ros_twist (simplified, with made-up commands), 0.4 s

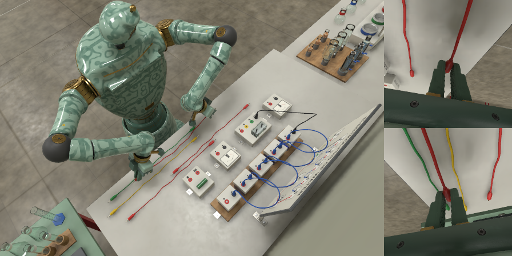R 454 -279 842, 0 -48 -88, 100 -3 2, 10. L 442 180 841, -1 51 -86, -100 -3 0, 10. Base. Camera 968 -283 1854, -44 28 -85, 68 73 -11

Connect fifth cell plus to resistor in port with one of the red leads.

right_twist: {linear: {x: 0.035, y: 0.028, z: 0.177}, angular: {x: 0.55, y: -0.07, z: -0.24}}
right_gripper: {position: 0.000}
left_twist: {linear: {x: 0.002, y: -0.050, z: 0.169}, angular: {x: -0.54, y: -0.06, z: 0.16}}
left_gripper: {position: 0.000}
cmd_vel: {linear: {x: 0.000, y: 0.000}, angular: {z: 0.000}}
